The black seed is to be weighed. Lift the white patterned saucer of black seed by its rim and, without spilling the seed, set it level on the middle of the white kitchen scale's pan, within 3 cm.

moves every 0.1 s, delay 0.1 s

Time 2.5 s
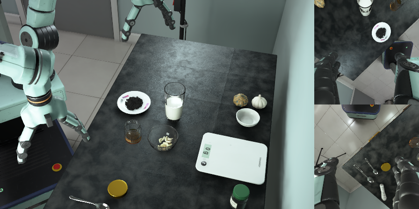C543 R431701420500600500587500549152t500408677i515590678m485590678e353646461 L495681538500600500413500451152t500592677i515409678m485409678e417613581

hold
L498504498499500499500t500496500i500504500m500504500
L495511493497501499500t500495500i500505500m500505500
L491521488494503497500t500495500i500505500m500505500
L488531483491505495500t500496500i500504500m500504500
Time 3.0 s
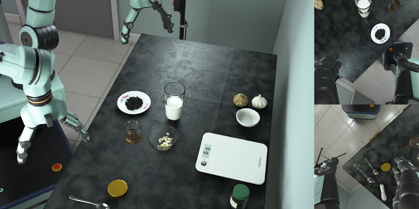C543 R431701420500600500587500549152t500408677i515590678m485590678e354646461 L494685536501600497412500452151t500588677i515414678m485414678e416612582

L485534481488506493500t500498501i500502501m500502501
L485534481486506492500t500493502i500505501m500505501
L486534482485506492500t500499500i500501500m500501500
L486534483484506492500t500498500i500502500m500502500
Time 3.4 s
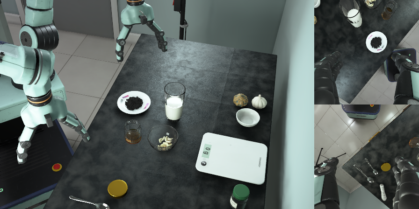C543 R431701420500600500587500549152t500408677i515590678m485590678e354646461 L488700527510597480408501460141t500582678i515419679m485419679e410612587

L486535483484507492500t500503498i500498499m500498499
L486537483485507492500t500499500i500501500m500501500
L487539483486506492500t500502499i500499499m500499499
L487541483488505493500
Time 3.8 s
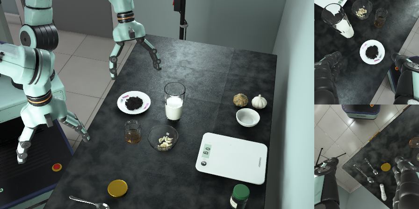C543 R431701420500600500587500549152t500408677i515590678m485590678e354646461 L483715519517589459405504469142t500583677i515419679m485419679e406613593

L490536487492503496500
L495526493496502498500i500499500m500499500
L498515498
hold
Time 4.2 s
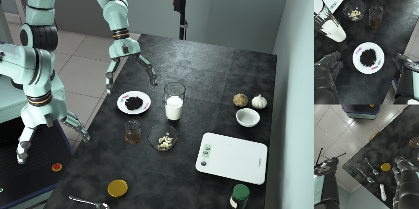C543 R431701420500600500587500549152t500408677i515590678m485590678e354646461 L480728514520584449404506473144t500584677i515418678m485418678e412614593

hold
L500501499
L501506495
L501512492
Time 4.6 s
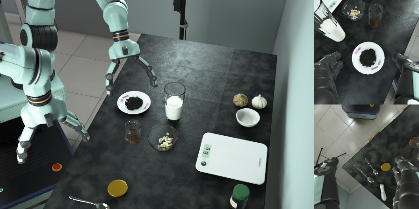C543 R431701420500600500587500549152t500408677i515590678m485590678e354646461 L480729514520584449404506473145t500584676i515417678m485417678e413614593

L501518491
L501520492
L501521494
L501519497
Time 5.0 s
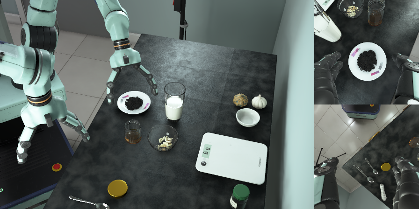C543 R431701420500600500587500549152t500408677i515590678m485590678e353646461 L480737510519584449404506473145t500584676i515417678m485417678e419615587

L500516499
L500513500
L500510500
L499510501t500499501
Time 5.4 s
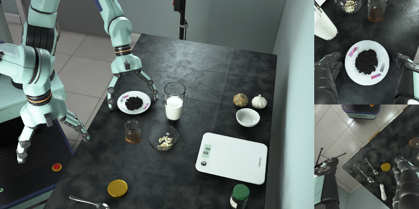C543 R431700420500600500587500549152t500408677i515590678m485590678e354645461 L481742510519583448404505473146t500585676i515417678m485417678e425615580

hold
Lt500498501
Lm500502501
Lt500498501
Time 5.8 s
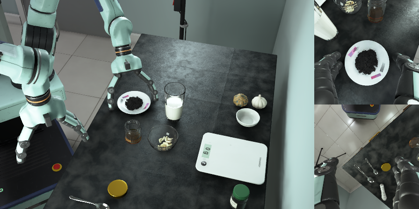C543 R430701420500600500587500549152t500408677i515590678m485590678e353645461 L481742510518583448404504473146t500585676i515417678m485416677e425615579

L500508501
L500505501m500503502
L500502501t500497502
L499499501m500503502
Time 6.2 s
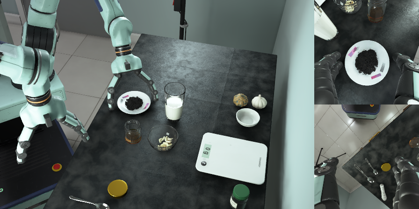C543 R430701420500600500587500549152t500408677i515590678m485590678e353646461 L481742510519584448404504473146t500585676i515417678m485417677e425615580

L499498501
R500499500
L500499500t500497501
Lt500497501m500499500
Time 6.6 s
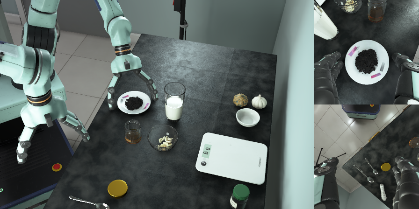C543 R431701420500600500587500549152t500408677i515590678m485590678e354646462 L481742510519584449404505472144t500584677i515417678m485419679e424615582

Lm500499499
Lt500500499m500506501
Lm500512503
Lt500496501m500512503
Lt500496501m500512502
L499500500m500512502
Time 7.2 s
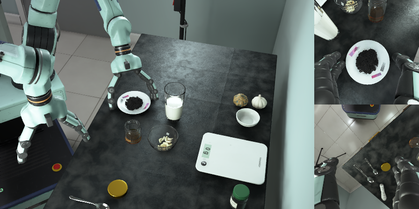C543 R431701420500600500587500549152t500408677i515590678m485590678e354646462 L481742510520584449404506472140t500584676i515417678m485425680e424615582

Lm500512502
Lm500512501
Lm500511501
Lm500509501
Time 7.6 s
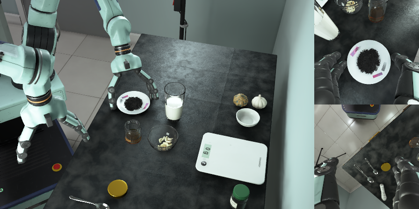C543 R431701420500600500587500549152t500408677i515590678m485590678e353646461 L481742510520584449404507473135t500582677i515417678m485431681e424615583

Lm500506501
hold
hold
hold
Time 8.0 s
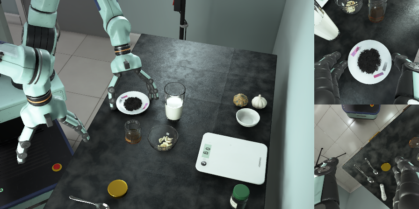C543 R431701420500600500587500549152t500408677i515590678m485590678e353646461 L481742510521584449404507473134t500582677i515417678m485433681e424615583

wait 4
Lt500497500m500502500
Lt500491502m500505500
hold
Lt500493502m500506500
Lt500495501
Lt500496501
hold
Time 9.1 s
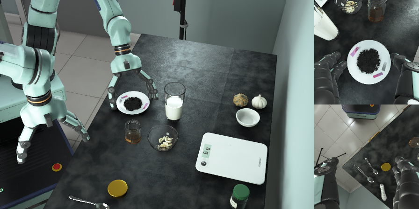C543 R431701420500600500587500549152t500408677i515590678m485590678e353646461 L481742510520584449404506473131t500578678i515417678m485432680e424615583

Lt500497501m500505501
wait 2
L499496499
L499490499
L500483500
L500478500
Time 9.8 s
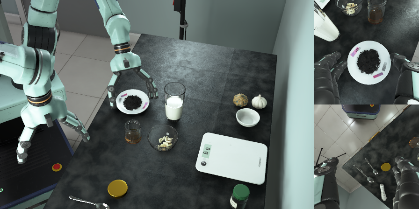C543 R431701420500600500587500549152t500408677i515590678m485590678e354646461 L481739510520584449404506473131t500578678i515417678m485432681e422615584

L501478500
L500481501
L500487500m500505500
L500494500
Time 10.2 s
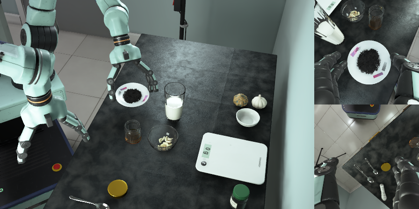C543 R431701420500600500587500549152t500408677i515590678m485590678e354646461 L481730510520584449404506473131t500578678i515417678m485433681e417614590

hold
hold
hold
L500491500500499500500
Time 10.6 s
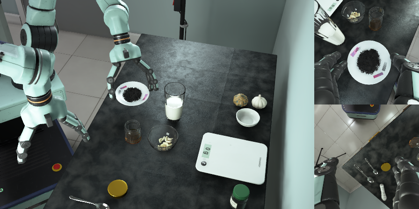C543 R431701420500600500587500549152t500408677i515590678m485590678e354646461 L481730510520584449404506473131t500578678i515417678m485433680e416614590

L500480499500498500500
L501466499500497500500
L504457497500496500500
L509451493500494500500
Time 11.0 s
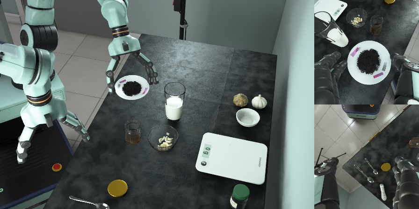C543 R431701420500600500587500549152t500408677i515590678m485590678e354646461 L481719510522584450405506469131t500578678i515417678m485433680e410614593

L514451488500494500500
L522455482500493500500
L529461478500492500500
L534470473500492500500
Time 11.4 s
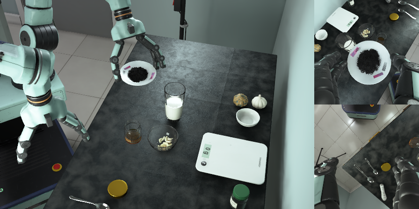C543 R431701420500600500587500549152t500408677i515590678m485590678e354646461 L489699504527584452409506460131t500578678i515417678m485433680e405612592

L538478470500492500500
L541486468500491500500
L542492467499491499500
L543497467499491499500
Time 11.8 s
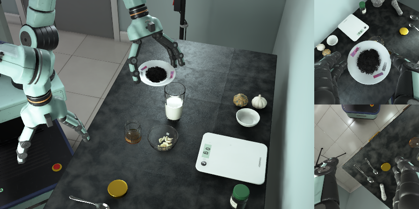C543 R431701420500600500587500549152t500408677i515590678m485590678e353645461 L506691491531584457414505449131t500578678i515417678m485433680e417612581

L543501468500491499500
L542506468500491499500
L542510468499491499500
L541515468499491499500
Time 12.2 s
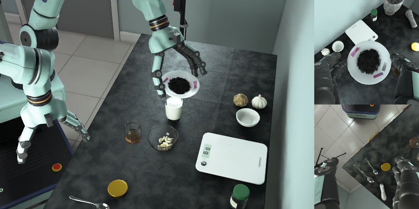C543 R431701420500600500587500549152t500408677i515590678m485590678e353645462 L524692478537585461422505438131t500578678i515417678m485433680e432617566

L541519469500491498500
L539522469500492498500
L538525471499492498500
L537529472499493499500
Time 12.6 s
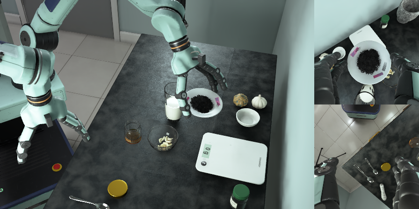C543 R431701420500600500587500549152t500408677i515590678m485590678e353645462 L542700464541585466430505428131t500578678i515417678m485433680e446626548

L535532473500494499500
L534535475500494498500
L532536476500495498500
L529536479
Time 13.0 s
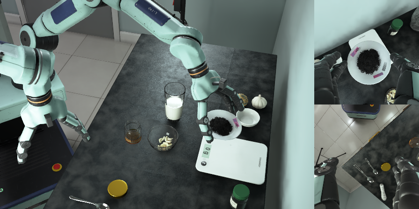C543 R431701420500600500587500549152t500408677i515590678m485590678e353645462 L556714453545585470438506422131t500578678i515417678m485433680e457641532

L526535481
L519527486
L513518491
L506508496
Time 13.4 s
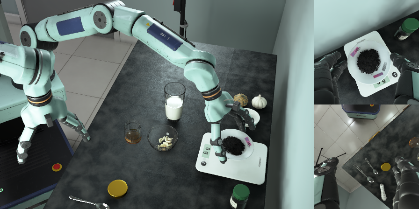C543 R431701420500600500587500549152t500408677i515590678m485590678e353645462 L566728446545585471439506421131t500578678i515417678m485433680e464659521

hold
L500499500
hold
hold
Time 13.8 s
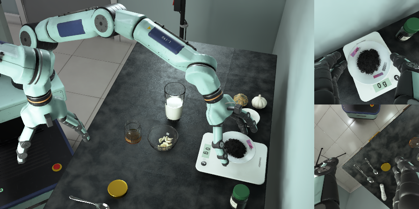C543 R431701420500600500587500549152t500408677i515590678m485590678e354646461 L567729445546584471439506421131t500578678i515417678m485433680e465661520

hold
hold
hold
hold
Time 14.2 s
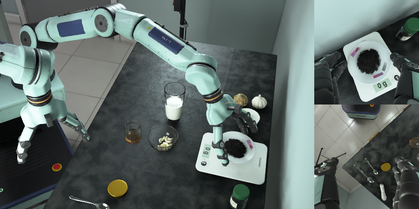C543 R431701420500600500587500549152t500408677i515590678m485590678e354646461 L567729445546584471439506421131t500578678i515417678m485433680e465661520

hold
hold
hold
L504506497
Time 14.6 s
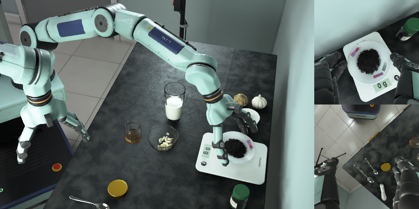C543 R431701420500600500587500549152t500408677i515590678m485590678e354646461 L567729445546584471439506421131t500578678i515417678m485433680e465661520

L507512494
L507518494
L505517497
L503512499
